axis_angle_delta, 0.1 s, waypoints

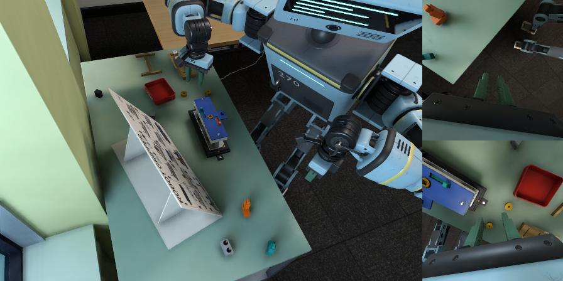R 343 -310 121, 2 1 -100, 29 -96 0, 38. L 376 219 130, 0 0 -100, -100 -5 0, 19. Base. Camera 942 231 874, -48 -34 -81, -67 74 9

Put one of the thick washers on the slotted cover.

right position: -0.8 -3.3 -0.7; rotation: 0.00 0.03 -1.00 10.3
left position: -0.1 0.1 -0.1; rotation: -0.14 0.76 -0.64 0.7
base: 0.0 0.0 0.0
